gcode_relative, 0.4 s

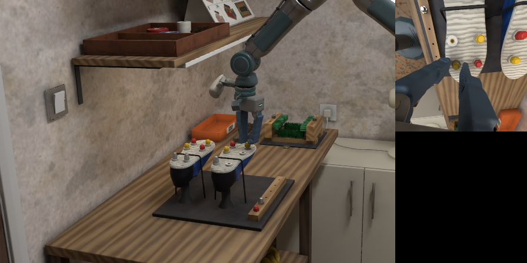R 620 -204 1000, 4 -4 -100, 81 -58 5, 24. Camera 476 1542 1557, 16 -94 -29, -99 -15 -5

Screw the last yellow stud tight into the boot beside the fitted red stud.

G91 G1 X0.8 Y8.9 Z0.0 A0.5 B-0.3 C51.6 S23.7
